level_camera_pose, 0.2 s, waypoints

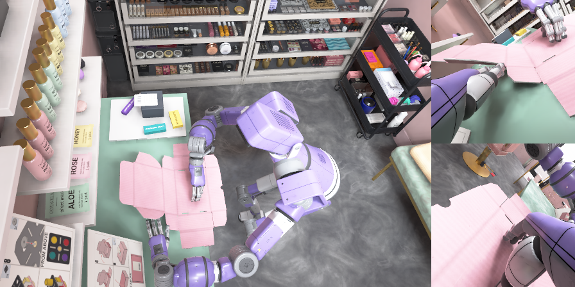R 18 1345 614, -21 98 -8, 26 -3 -97, 96, tips 16 -12 123, 21 103 125, 4 106 125, -13 107 122. L -116 1353 360, -9 95 31, 30 32 -90, 29, tips 55 -104 75, 28 -144 96, 4 -150 106, -17 -145 97. Base. Camera 2180, 7 84 54, 100 -8 0
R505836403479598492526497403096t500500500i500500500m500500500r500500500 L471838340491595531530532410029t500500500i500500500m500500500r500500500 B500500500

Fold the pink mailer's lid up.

R505838404481598492526497403087t508513503i501489503m501499501 L471838340490595530530532410028m500497496 B500501500
